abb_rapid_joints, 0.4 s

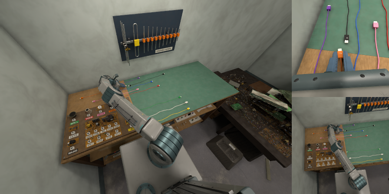R joints -30 84 -36 41 -10 66 -75, 761 67 18, 16 -70 -70, -98 -22 0, 13. Torso joints 521. Base. Camera -6 122 746, 58 -23 -78, -37 -93 0
MoveAbsJ [-29.9,83.6,-35.6,40.7,-10.5,66.5,-75.3], vmax, fine, tool0;
g_MoveTo 13.1;
Set_torso [520.7];
Set_base [0.0,0.0,0.0];

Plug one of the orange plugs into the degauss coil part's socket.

MoveAbsJ [-30.1,82.6,-35.6,41.5,-10.6,66.6,-75.6], vmax, fine, tool0;
g_MoveTo 0.0;
